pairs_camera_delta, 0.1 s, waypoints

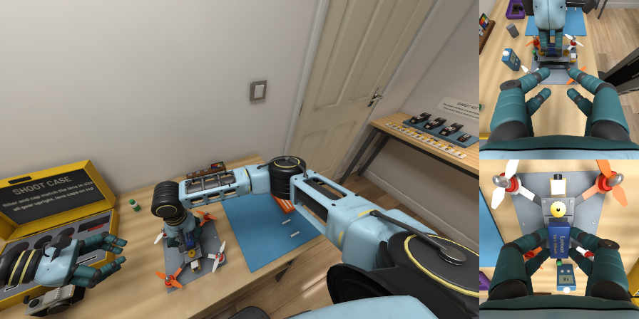R -177 260 540, 0 74 67, -92 26 -30, 26, tips 19 -21 130, 19 21 131, -19 21 131, -19 -21 131. L -319 252 417, 72 25 65, 41 61 -68, 26, tips 19 21 131, 19 -21 131, -19 -21 131, -19 21 131. Base. Camera 1455, 0 -75 -67

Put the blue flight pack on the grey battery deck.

R: position x=+2 y=+3 z=+2 rotation rx=+0.0 ry=-0.4 rz=-0.3 grip=-14 thumb thumb_x=+0 thumb_y=+11 thumb_z=-3 index index_x=+0 index_y=-18 index_z=-6 middle middle_x=+0 middle_y=-18 middle_z=-6 ring ring_x=+0 ring_y=+19 ring_z=-6 | L: position x=+0 y=+0 z=+0 rotation rx=+0.4 ry=+0.1 rz=+0.2 grip=-1 thumb thumb_x=+0 thumb_y=+0 thumb_z=+0 index index_x=+0 index_y=+0 index_z=+0 middle middle_x=+0 middle_y=-1 middle_z=+0 ring ring_x=+0 ring_y=+1 ring_z=+0 | base forward=+1 left=+0 turn_left=+0.0
